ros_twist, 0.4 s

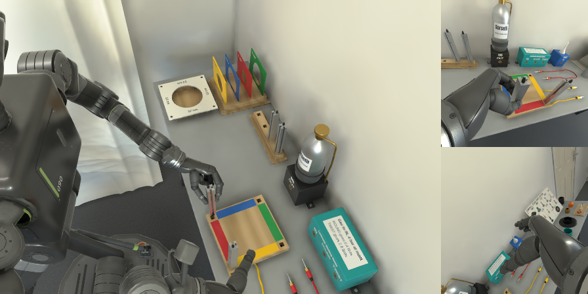R 499 -285 471, 67 57 -48, 66 -76 1, 96, tips 15 -12 123, 21 106 124, 4 106 125, -13 107 122, -28 104 102. L 394 60 139, 25 -69 -68, -94 -34 -1, 15, tips 15 -30 124, 24 -60 126, 6 -60 126, -10 -42 56, -22 -42 51. Base. Camera 399 -489 1130, 2 59 -80, 100 -4 0

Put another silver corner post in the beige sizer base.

right_twist: {linear: {x: 0.000, y: 0.000, z: 0.000}, angular: {x: 0.00, y: 0.00, z: 0.00}}
right_gripper: {position: 0.096}
right_thumb: {thumb_x: 0.000, thumb_y: 0.000, thumb_z: 0.000}
right_index: {index_x: 0.000, index_y: 0.000, index_z: 0.000}
right_middle: {middle_x: 0.000, middle_y: 0.000, middle_z: 0.000}
right_ring: {ring_x: 0.000, ring_y: 0.000, ring_z: 0.000}
right_little: {little_x: 0.000, little_y: 0.000, little_z: 0.000}
left_twist: {linear: {x: 0.000, y: -0.004, z: -0.007}, angular: {x: -0.02, y: 0.01, z: -0.02}}
left_gripper: {position: 0.001}
left_thumb: {thumb_x: 0.000, thumb_y: 0.000, thumb_z: 0.000}
left_index: {index_x: -0.002, index_y: 0.003, index_z: -0.002}
left_middle: {middle_x: 0.000, middle_y: 0.000, middle_z: 0.000}
left_ring: {ring_x: 0.000, ring_y: 0.000, ring_z: 0.000}
left_little: {little_x: 0.000, little_y: 0.000, little_z: 0.000}
cmd_vel: {linear: {x: 0.000, y: 0.000}, angular: {z: 0.000}}
